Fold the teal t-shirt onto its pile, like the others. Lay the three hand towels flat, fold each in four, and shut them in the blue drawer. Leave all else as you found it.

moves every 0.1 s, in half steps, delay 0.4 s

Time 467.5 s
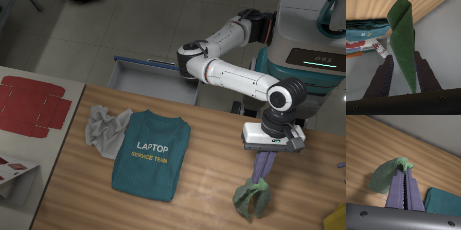C570 R534697270486581444401487505003e495680352 L607744280408531477522492403039e730714340

R487456476485512495500 L481492493501500516500
R488452474486514493500 L482492491502500519500
R489462477487510494500 L486494493501498516500
R494480489 L494498495500498509500
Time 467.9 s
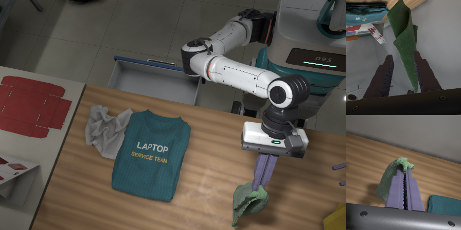C570 R532686263485576437402494517003e498676351 L603742278404518477523497403039e728718337

R498496499498502499500
hold
R500500500
hold
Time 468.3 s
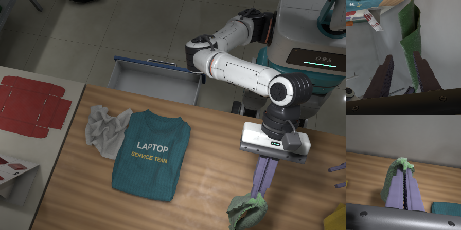C570 R529677258482570431403500525003e501673352 L599741277403507477524500403039e726729336

hold
hold
hold
hold
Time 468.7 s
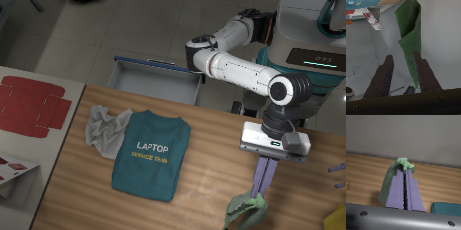C570 R529677258482571431403500525003e501673352 L599741277403507476524500403039e726730336

hold
hold
hold
hold
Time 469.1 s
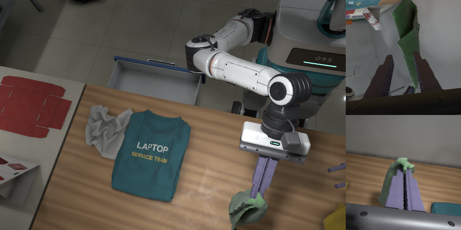C570 R529677258482571431403500525003e501673352 L599741277403507476524500403039e726730336

hold
hold
hold
hold
